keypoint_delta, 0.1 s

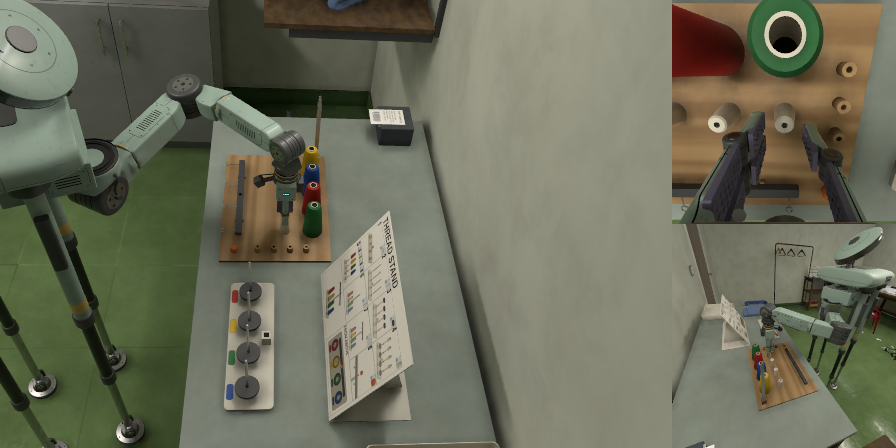R -36 1304 1192, 0 100 0, 6 0 -100, 38. Base. Camera 2187, 6 74 66, 100 -8 0

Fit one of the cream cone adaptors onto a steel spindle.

R500523500500501499500500499 B500500500
